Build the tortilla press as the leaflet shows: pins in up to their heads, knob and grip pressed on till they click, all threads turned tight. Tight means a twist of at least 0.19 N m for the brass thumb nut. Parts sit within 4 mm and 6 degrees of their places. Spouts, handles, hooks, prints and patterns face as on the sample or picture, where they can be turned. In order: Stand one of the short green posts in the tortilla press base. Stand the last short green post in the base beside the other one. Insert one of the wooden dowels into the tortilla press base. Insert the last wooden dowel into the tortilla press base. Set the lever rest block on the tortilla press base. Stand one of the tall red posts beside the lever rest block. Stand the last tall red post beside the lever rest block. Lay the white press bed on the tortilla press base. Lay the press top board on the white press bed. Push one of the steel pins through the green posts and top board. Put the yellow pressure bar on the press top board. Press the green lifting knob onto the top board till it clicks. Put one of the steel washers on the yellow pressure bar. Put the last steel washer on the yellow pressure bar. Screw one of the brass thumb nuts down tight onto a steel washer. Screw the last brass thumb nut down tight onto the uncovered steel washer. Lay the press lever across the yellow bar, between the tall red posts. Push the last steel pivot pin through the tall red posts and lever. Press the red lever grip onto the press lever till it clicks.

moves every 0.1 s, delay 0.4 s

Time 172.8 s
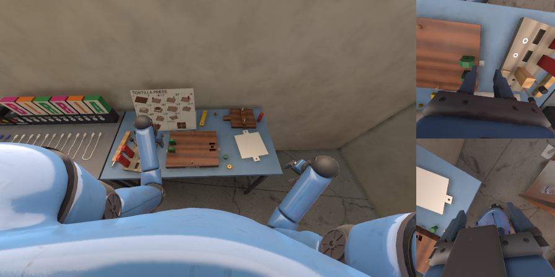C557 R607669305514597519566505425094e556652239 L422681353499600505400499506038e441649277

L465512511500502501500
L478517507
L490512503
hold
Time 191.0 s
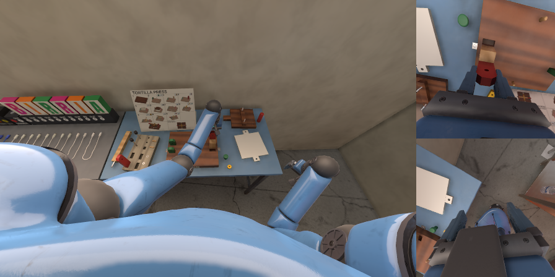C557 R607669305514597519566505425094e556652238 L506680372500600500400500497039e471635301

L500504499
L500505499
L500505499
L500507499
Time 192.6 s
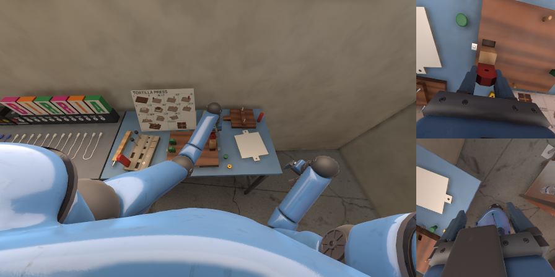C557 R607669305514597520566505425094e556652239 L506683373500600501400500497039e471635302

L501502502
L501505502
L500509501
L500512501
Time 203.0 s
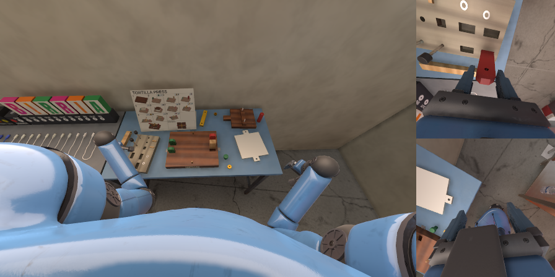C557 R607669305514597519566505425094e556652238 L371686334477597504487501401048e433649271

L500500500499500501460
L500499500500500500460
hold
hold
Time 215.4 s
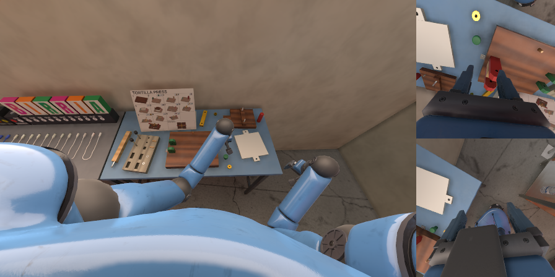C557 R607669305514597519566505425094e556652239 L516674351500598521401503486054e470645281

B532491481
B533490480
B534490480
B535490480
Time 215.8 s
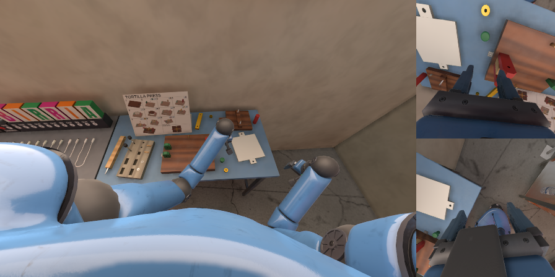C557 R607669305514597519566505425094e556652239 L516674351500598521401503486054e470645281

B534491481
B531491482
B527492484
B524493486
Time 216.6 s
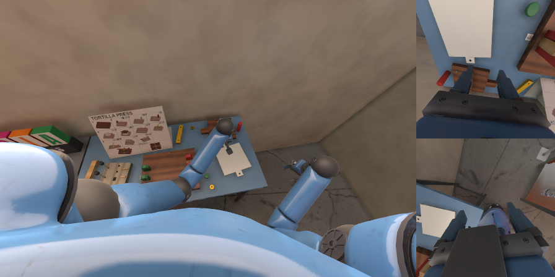C558 R607670304514597519566505425094e556652237 L516674351499598521401502486054e470645279

hold
hold
hold
hold
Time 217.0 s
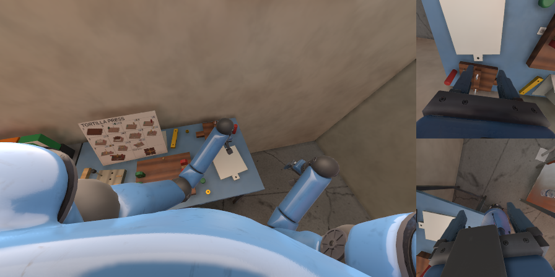C558 R607670304514597519566505425094e555652238 L516674351499598521401502486054e469645280

hold
R490506502500495500500 L503513508498498500500
R478511502500489499460 L505526516495495499500
R470513503501484499500 L506534522493493499500
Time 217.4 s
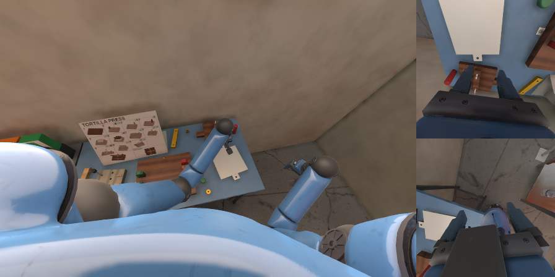C557 R607669305514597519566505425094e556652239 L516673351499598521401502486054e470645281

R465515504501482499500 L508538527492492499500
R465516503501482499500 L509540527493492499500
R466515503501483500500 L509540525493492498500
R465514503501483500500 L507537517494493498500
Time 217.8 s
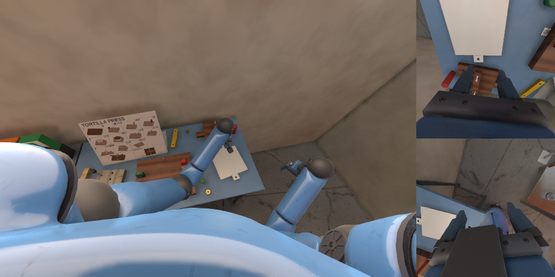C557 R602672305513597520572505431094e553652235 L517680355499599517402502482054e471643283

R464515503501482499500 L503532510495494499500
R463515502501481499500 L501520504
R462515502501481500500 L500506501499499499500
R463516503501481500500
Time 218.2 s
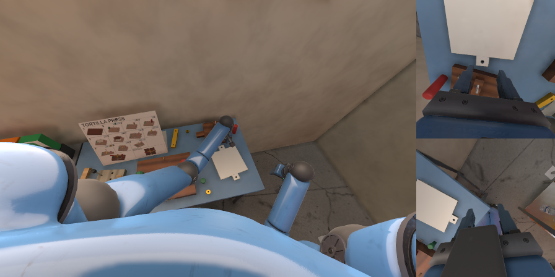C557 R587679307509597525588504453054e549651225 L521697366499600505405501470054e477635297

R464516503501481499500
R464518503501481499500
R465519504501481500500
R468522505501482500500
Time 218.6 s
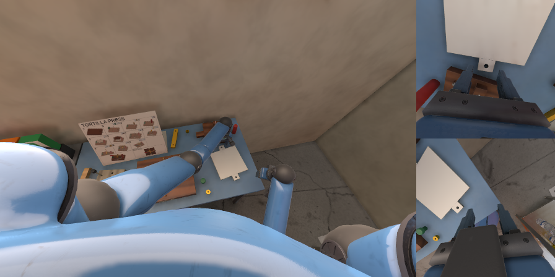C557 R570686308503596527598503480054e549650217 L522707369500600499406500465054e480629303

R470524506501482499500
R477524506501484499500
R485522506500487500500 L500500500
R493514504500492501500
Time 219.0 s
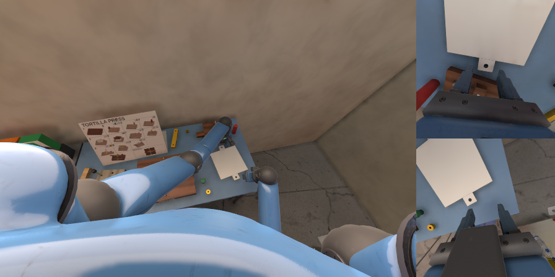C557 R554694310496596528600502509054e553649214 L522706369500600500406500465054e480629303

hold
hold
R500499499500500500500
hold
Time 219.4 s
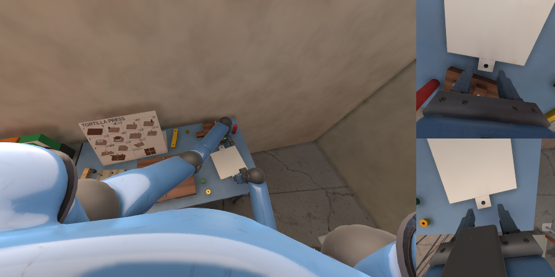C557 R544705312490596527594500533054e555650216 L522707369500600500406500465054e480629303

R500500500
R499505502 L500505499
R497516504 L500517498
R496523505 L500524499
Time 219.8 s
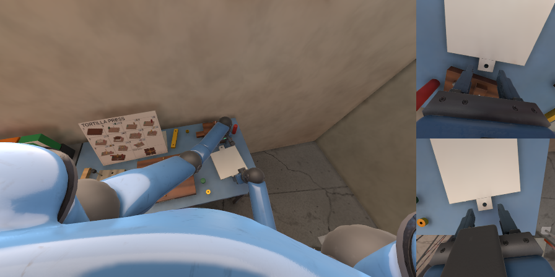C557 R544706313489596527594501535054e555650217 L522707369500600499406500465054e480629303

R497519505 L500520500
R499512503 L501512500501501500500
R500505501
hold
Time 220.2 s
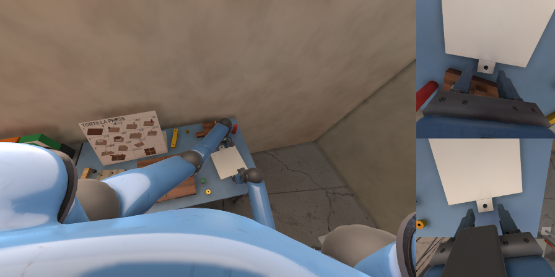C557 R543709313489596527593501535054e555650218 L522710368500600499406500465054e481628304

hold
R500500500500500500460 L499500500500500500460
R500500500500500500460 L500500500500500500460
R500500500500500500460 L500500500500500500460
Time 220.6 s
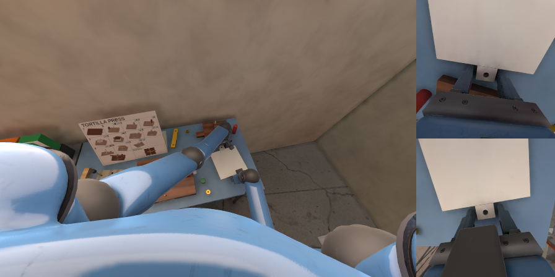C557 R542715315489596527594501535054e555651219 L522716368500600500406500465054e482626306

hold
R500499500500500500460 L500499500500500500460
R500499500500500500490 L500499500500500500490
R500499500501500500490 L500499500500500500490
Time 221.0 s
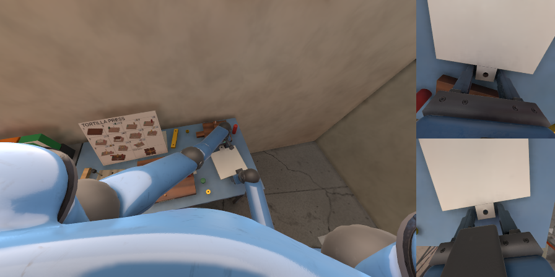C557 R542715315489596527594501535054e555651220 L522716368500600500406500465054e482626306

R500499500501500500490 L500499500500500500490
hold
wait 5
R499499499
R499498499 L499498499
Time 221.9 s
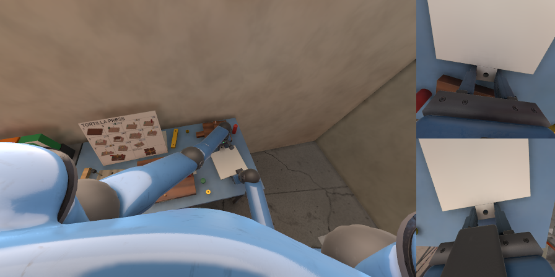C557 R542715315489596527594501535039e555651219 L522716368500600500406500465040e482626306

hold
R500499499500500500500
hold
R500499500
R500493500 L500493500
R500485499 L500485500
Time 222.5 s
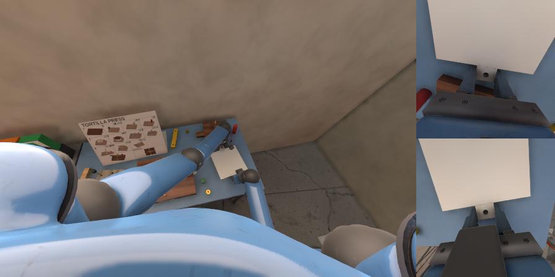C557 R542715315489595528594501535039e555651219 L522716368500600500406500465040e482627306

R496475498500502500500 L500475499500502500500
R492466497500504500500 L500465499500504500500
R490460496500505500500 L500460499500505500500
R490458496501505500500 L500459499500505501500
R490457497501505500500 L500458500500505501500
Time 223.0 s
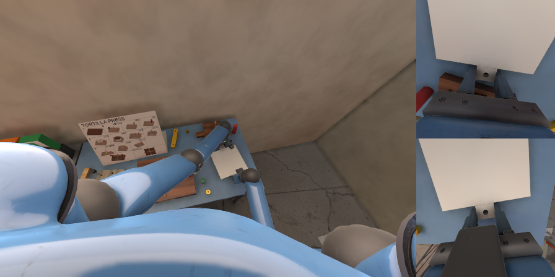C557 R542712315489596527594501535039e555651219 L522713368500600500406500465040e481628304

R489457498501505500500 L500458501500505501500
R489457498501505500500 L500459501500505500500
R490458498501505500500 L500460500500505500500
R490463498501505500500 L500464500500504501500
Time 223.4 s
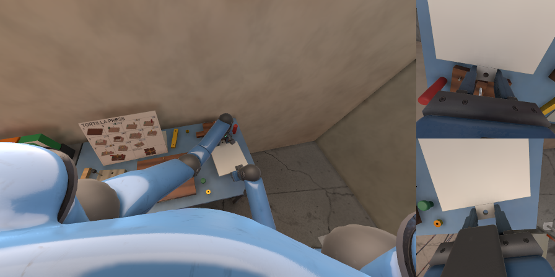C557 R538696313492596528596500528039e557651219 L522697368500600500404500472040e479632301

R492470499501504501500 L499470500501503501500
R496482499 L499482500
R499493500501501500500 L500494500500500500500
L501499500500500500500
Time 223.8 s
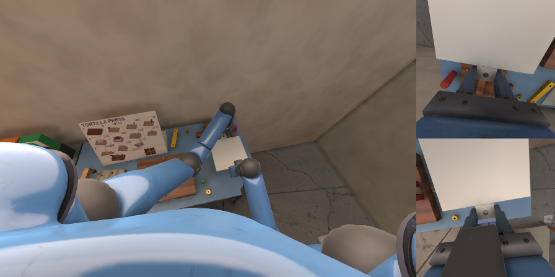C557 R533677312494596528598500520039e557651224 L522678368501600499402500481040e479631301

hold
hold
B498503501
B496509504
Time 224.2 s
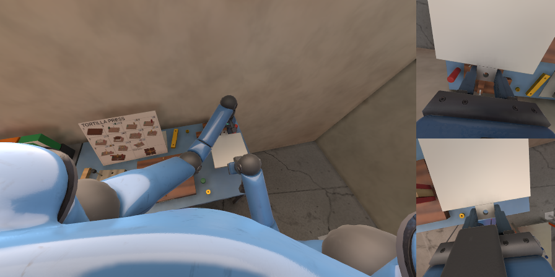C557 R531669312495596528599500517039e556652229 L522670368500600500401500484040e480630303

R498498499 B492517507
B489524509
B486530512
B484536514
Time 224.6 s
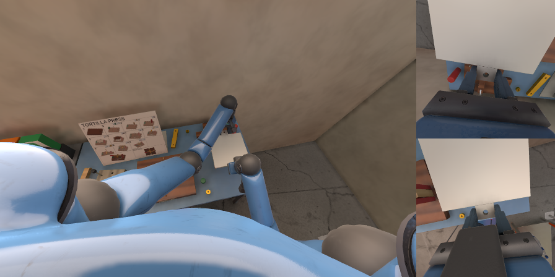C557 R531669312495596528599500516039e556652229 L522670368500600500401500484040e480630303

B482540516
B481542517
B479544518
B479545519
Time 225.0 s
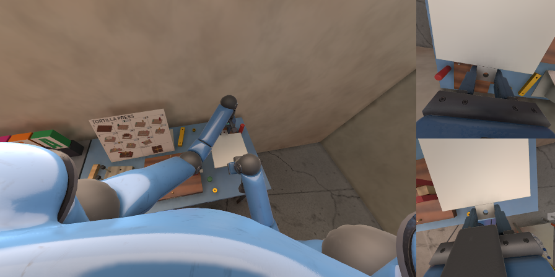C557 R531669312495596528599501516039e555652229 L522670368500600499401499484040e479630303

B479545519
B480544518
B481541516
B483537515
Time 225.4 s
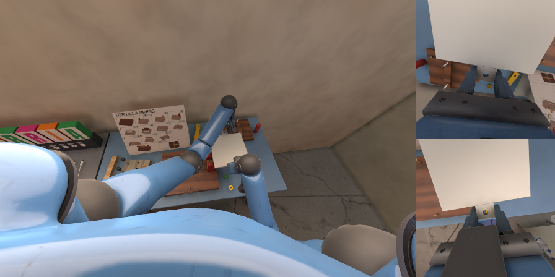C557 R531669312495596528599500516039e556652229 L522670368500600499401500484040e480630302

B485532513
B488526511
B491520508
B494513506
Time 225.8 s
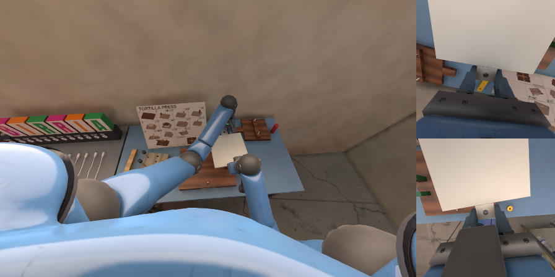C557 R532668312495596528599500516039e557652229 L523670368500600500401500484040e481630303

B498506503
hold
hold
hold
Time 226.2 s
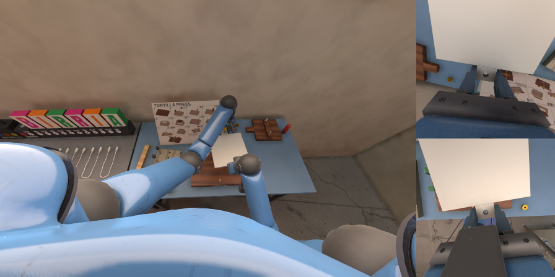C557 R532668312495596528599500516039e557652229 L523670368500600500401500484040e481630303

hold
L498498499501499500500
hold
hold
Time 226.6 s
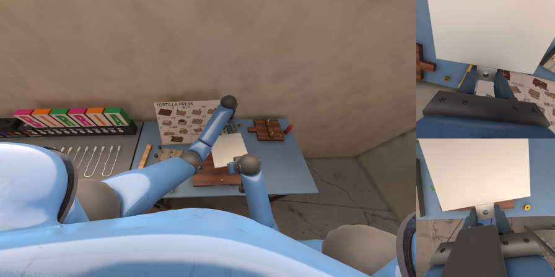C557 R531669312495596528599500516039e556652229 L522670368500600499401500484040e480630303

hold
L501500500
R500499500500500500500 L500500500
R491506501500501500500 L493507502500501500500
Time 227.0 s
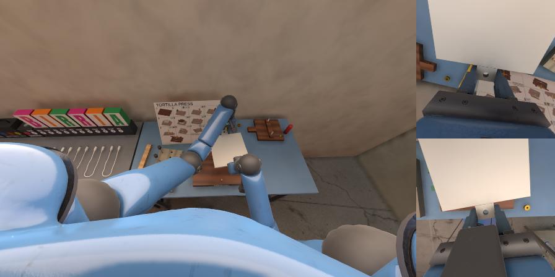C557 R531669312495596529599500516039e556652229 L522670368500600500401500484040e480630303

R479516503501503500500 L485517504501502500500
R474526501501504500500 L482527502501504500500
R476533497501505500500 L485534497500504500500
R485538490501505500500 L494539491500504501500
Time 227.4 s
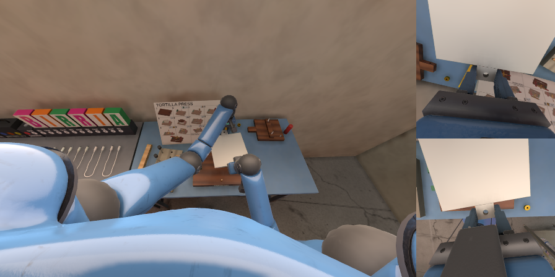C557 R531669312495596528599500516039e556652229 L522670368500600500401500484040e480630303

R494542485500505500500 L504542485500504501500
R499539486500505500500 L507539486500504501500
R498532491500504500500 L505533491500503501500
R498520496 L502520496500502500500
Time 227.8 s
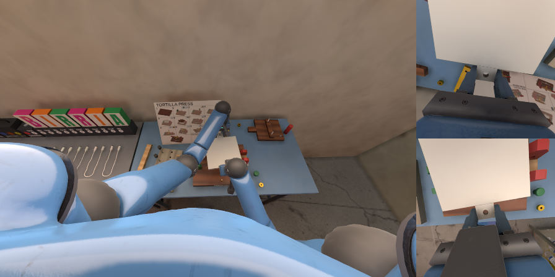C557 R522680312497596529599500510039e558652228 L516681369500600500401500490040e476633300

R499506500500501499500
L499500500
hold
R500499499
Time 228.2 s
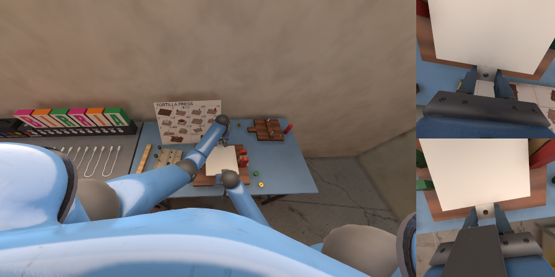C557 R519697307498596530600501504039e562651223 L517699364500600500400500496040e475636297

R499500500 L500499500
R498502501 L498501501
R497503501 L498503502
R498504500 L498504501500500501500
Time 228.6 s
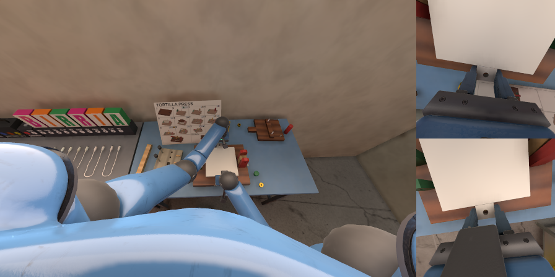C557 R519699307499596529600500503039e563651222 L518701364500600500400500497040e475636296

R499505500 L499504501
R501505499 L500504500
R501505499 L500504499
R500505499 L500504500
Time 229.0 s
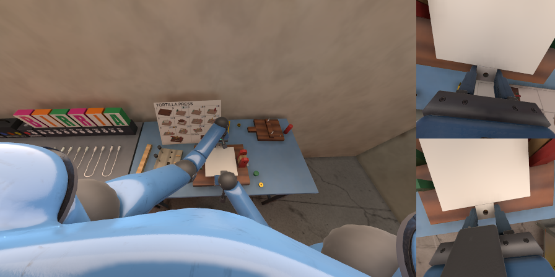C557 R518701307499596529600500503039e562651223 L517702364500600500400500497040e475636297

R500504499 L500504500
R500504499 L500504500
R500505499 L500504500
R500505499 L500504500
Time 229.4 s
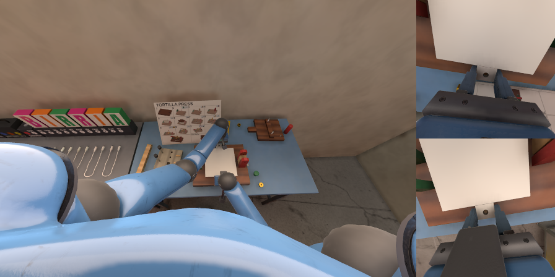C557 R518703307499595530600501503039e562651223 L517704364500600500400500497040e475636297

R500504499 L500503500
hold
R500498500500500500500 L500499500500499500500
R500498500
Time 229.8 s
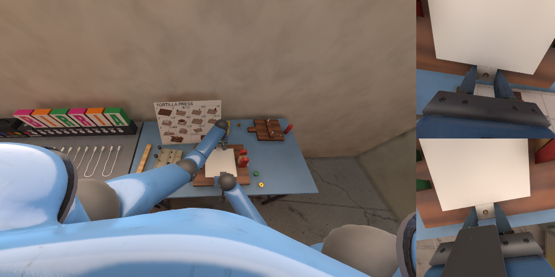C557 R518706307499595530600501503039e562651222 L517707364500600500400500497040e475635297

hold
R500499499
hold
hold
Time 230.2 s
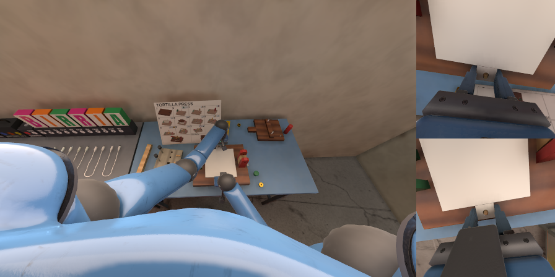C557 R518706308499595530600500503039e562651223 L517707365500600500400500497040e475635297

R500500499500500500512 L499500500500500500512
hold
hold
hold
hold
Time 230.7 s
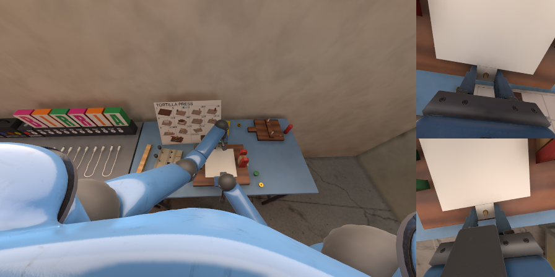C557 R518706307499595530600500503039e562651223 L517707364500600500400500497040e475635297

hold
R500498500 L500498499
R500487496 L500486499
R501475492499500500494 L499473499
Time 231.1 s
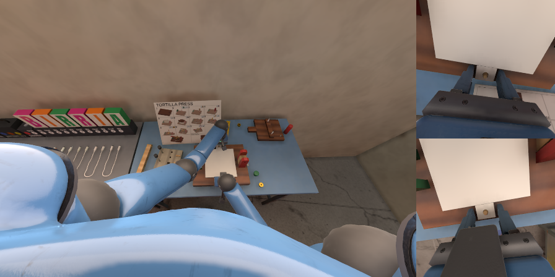C557 R518706307499595530600500503051e563651223 L517707365500600500400500497052e475635297

R511470490499503500500 L489467496501499501500
R523472490498507500500 L476467493502497501500
R536481493497509501500 L465472489503496501500
R545492496497509501500 L457478487503496501500
R548499498497509501500 L453483486503496501500
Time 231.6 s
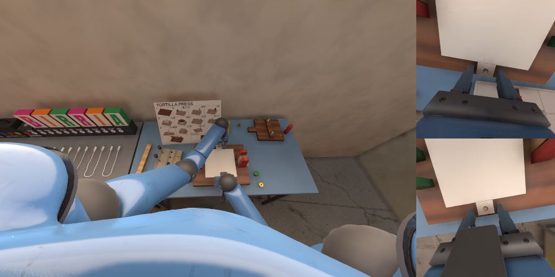C557 R518701306499596529600501503051e563651221 L517701364500600500400500497052e475636296

R549502500497509501500 L452486486503495501500
R549504501497510500500 L451488485503495501500
R550505501497510500500 L451489485502496501500
R550505501498509500500 L451490486502496501500
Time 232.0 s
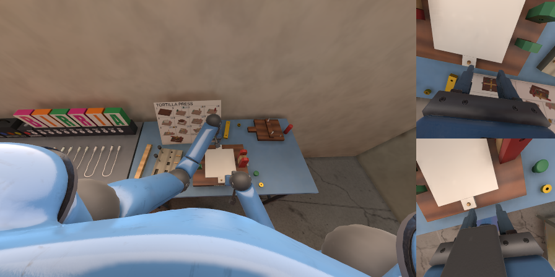C557 R533692303500597526600502491045e562649214 L503689360499600505400499492052e466643288

R549505501498509500500 L451491486503495501500
R549505501497510501500 L451491485503495502500
R549504501497510501500 L451491485503496502500
R543503500497508500500 L451491485503496501500
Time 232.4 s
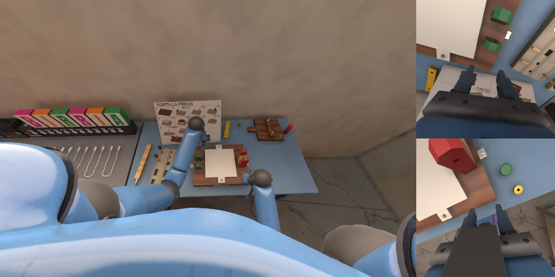C557 R555693303501598521597504476045e554649211 L481683354498600509401499486052e456649277

R533501500498506500500 L451491485503496501500
R519500500 L451491485503495501500
R507500500499501499500 L450490485503495501500
L450490486503496502500
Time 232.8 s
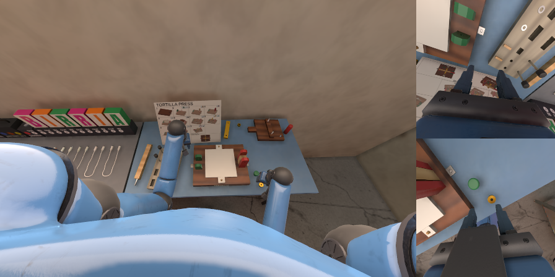C557 R577695303502598517593505462045e548650219 L460678347496599514402499479052e450651266

L451491486503496502500
L458491488503496501500
L468492490502497501500
L481496494
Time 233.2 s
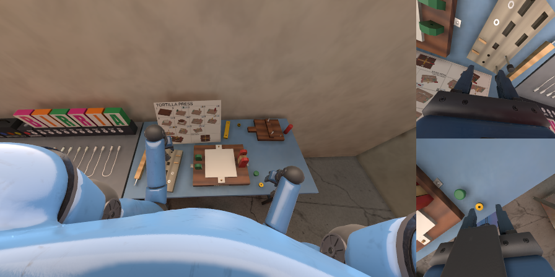C557 R586696303502599515590504457045e548651224 L438674340495598518404500472052e447652258

L494499498500499501500
hold
hold
hold
